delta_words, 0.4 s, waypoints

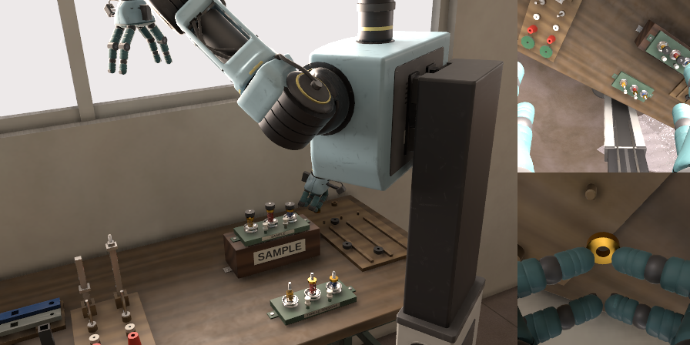R 132 720 1435, -21 97 12, -49 0 -87, 10, tips 19 -13 109, 19 13 109, -19 8 107, -19 -9 107. L -273 171 1114, 0 100 0, 60 0 80, 112, tips 19 66 131, 19 -66 131, -19 -66 131, -19 66 131. Base. Camera 777, -2 37 93, 100 5 0

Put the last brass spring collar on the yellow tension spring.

R right 2 up 14 near 3 close 10t500504497i500493496m500497498r500503498 B500500500
